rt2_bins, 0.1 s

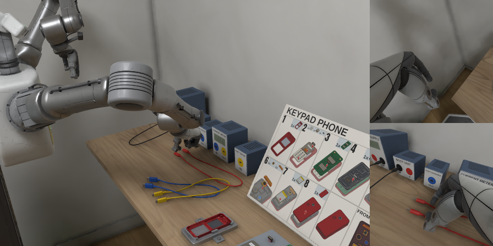R 549 -232 48, -7 43 -90, 99 17 0, 9, tips 17 33 123, 18 69 124, 7 47 80, -11 43 72. L 288 128 292, 5 -7 -100, -35 -93 4, 10, tips 17 -32 122, 18 -69 123, 7 -47 80, -11 -43 71. Base. Camera 4 -1395 670, 40 83 -38, 88 -46 -8

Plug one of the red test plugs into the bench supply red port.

0 128 128 128 128 128 128 232 128 128 128 128 128 128 128 128 128 128 128 128 128 128 128 128 128 128 231 128 128 128 128 128 128 128 128 128 128 128 128 128 128 128
